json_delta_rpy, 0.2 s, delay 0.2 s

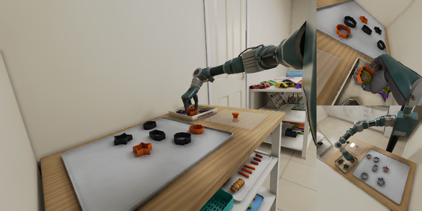R 565 -456 907, 0 0 -100, 35 94 0, 32, tips 15 14 124, 15 77 125, 6 45 63, -10 43 56, -22 42 51. Base. Camera 128 314 1147, 65 -73 -21, -75 -65 -12

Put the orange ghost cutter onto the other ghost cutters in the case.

{"arm": {"position": {"x": 0.5, "y": -0.9, "z": -4.3}, "grip": 0.18}}
